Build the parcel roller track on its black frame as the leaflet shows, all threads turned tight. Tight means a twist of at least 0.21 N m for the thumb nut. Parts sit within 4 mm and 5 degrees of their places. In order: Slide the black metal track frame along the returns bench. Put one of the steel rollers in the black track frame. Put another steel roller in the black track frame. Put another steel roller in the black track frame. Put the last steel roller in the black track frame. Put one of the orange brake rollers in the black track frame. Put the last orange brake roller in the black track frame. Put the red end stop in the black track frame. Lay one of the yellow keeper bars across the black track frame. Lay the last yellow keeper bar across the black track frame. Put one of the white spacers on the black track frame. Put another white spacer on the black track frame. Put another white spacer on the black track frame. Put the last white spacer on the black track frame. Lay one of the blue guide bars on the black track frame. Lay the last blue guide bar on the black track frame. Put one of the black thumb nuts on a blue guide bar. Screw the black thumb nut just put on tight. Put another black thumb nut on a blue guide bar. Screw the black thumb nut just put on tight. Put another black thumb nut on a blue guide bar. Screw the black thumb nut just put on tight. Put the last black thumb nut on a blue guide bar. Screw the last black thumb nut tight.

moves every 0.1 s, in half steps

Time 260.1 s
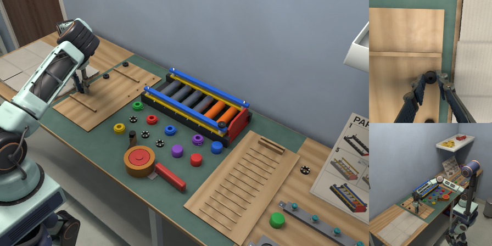C545 R391726532498600499408499539028e424624458

hold
hold
R500492500
R502480498500498500500
R510462496500486500500
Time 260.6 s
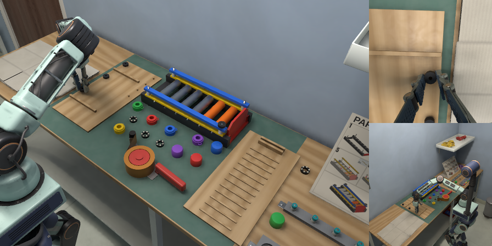C545 R391723532498600499407499537028e424622458

R522450493500472500500e521482479
R542440491500450500500e533482471
R560434486500428500500e541480465
R570434484500414500500e547484461
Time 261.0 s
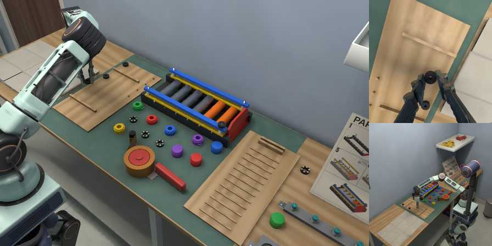C545 R401709530498600500400498494028e431618452

R579436482500404500500e547488461
R585446479498402500500e547496461
R587458477498404500500e545502463
R593470477500400498500e545508461
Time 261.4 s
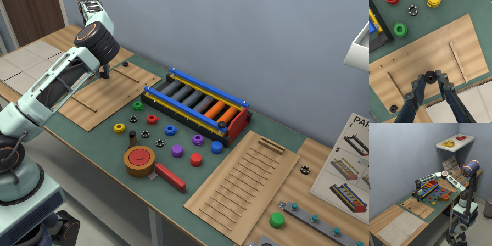C545 R420698525498600500430499429028e442616442

R597478477500402498500e543514463
R599482477500402500500e541516465
R601486477500400500500e539518465
R603492475500400498500e537522467
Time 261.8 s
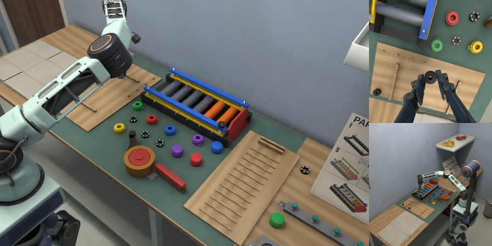C545 R442694520498600501496501400028e451620434

R601496475500402498500e533526471
R597500477500404498500e527524475
R585506479500414498500e521522479
R564514484500436498500
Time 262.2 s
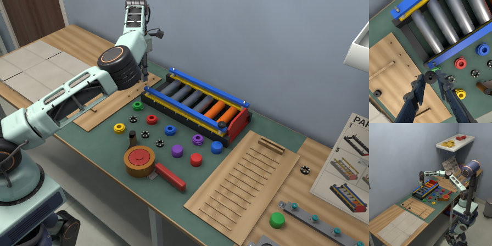C545 R462695515498600501559502419028e457625428

R546520491500456498500
R522518497500476500500
R508516498
R500510500
